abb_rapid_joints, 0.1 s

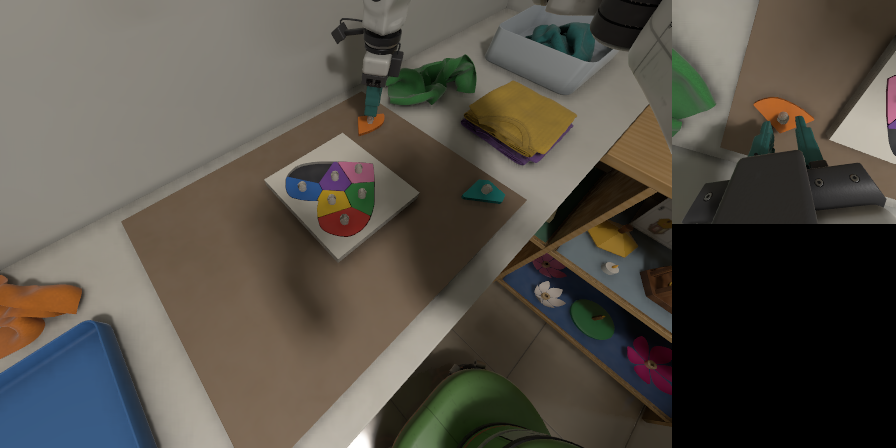R joints 63 93 -102 69 -83 80 -31, 852 -260 65, 0 0 -100, -58 82 1, 32. Torso joints 311. Base. Head -40 60. Camera 494 152 436, 38 -32 -87, -64 -77 0
MoveAbsJ [63.0,92.9,-102.2,68.5,-82.6,80.0,-30.8], vmax, fine, tool0;
g_MoveTo 31.6;
Set_torso [311.3];
Set_base [0.0,0.0,0.0];
Set_head [-39.9,59.9];

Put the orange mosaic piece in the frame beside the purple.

MoveAbsJ [63.0,93.0,-102.2,68.9,-82.8,79.7,-30.3], vmax, fine, tool0;
Set_base [0.1,0.0,0.0];
